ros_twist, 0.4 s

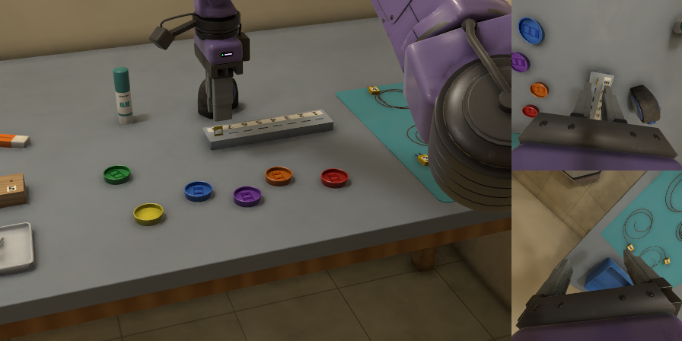R 587 16 140, 0 0 -100, 0 100 0, 94. L 480 619 64, 0 0 -100, 82 58 0, 22. Camera -418 293 537, 82 24 -52, 28 -96 0

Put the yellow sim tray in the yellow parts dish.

right_twist: {linear: {x: 0.000, y: 0.000, z: 0.000}, angular: {x: 0.00, y: 0.00, z: 0.00}}
right_gripper: {position: 0.094}
left_twist: {linear: {x: 0.004, y: 0.001, z: -0.040}, angular: {x: 0.00, y: 0.00, z: 0.00}}
left_gripper: {position: 0.013}
